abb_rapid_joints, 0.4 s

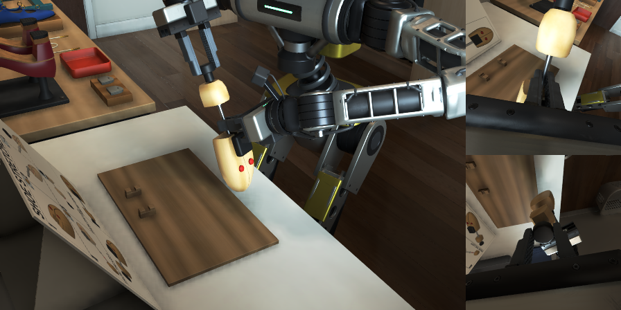R joints 148 15 -130 105 -18 50 149, 364 24 1032, -3 40 -92, -98 17 11, 32. L joints 93 68 -108 126 144 -27 109, 360 73 925, 8 -91 -41, -100 -9 0, 7. Torso joints 323. Base. Camera 1029 693 1418, -63 -57 -53, -67 74 0
T_ROB_R: MoveAbsJ [148.3,14.8,-130.0,105.2,-17.8,49.7,149.5], vmax, fine, tool0;
T_ROB_R: g_MoveTo 32.0;
T_ROB_L: MoveAbsJ [92.8,67.9,-107.9,125.6,144.2,-27.2,108.9], vmax, fine, tool0;
T_ROB_L: g_MoveTo 6.8;
Set_torso [323.3];
Set_base [0.0,0.0,0.0];

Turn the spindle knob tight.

T_ROB_R: MoveAbsJ [148.1,14.8,-129.9,105.0,-17.9,49.9,149.1], vmax, fine, tool0;
T_ROB_R: g_MoveTo 46.0;
T_ROB_L: MoveAbsJ [92.9,68.0,-107.9,125.7,144.1,-27.2,109.0], vmax, fine, tool0;
T_ROB_L: g_MoveTo 0.5;
Set_base [-0.1,0.0,0.0];
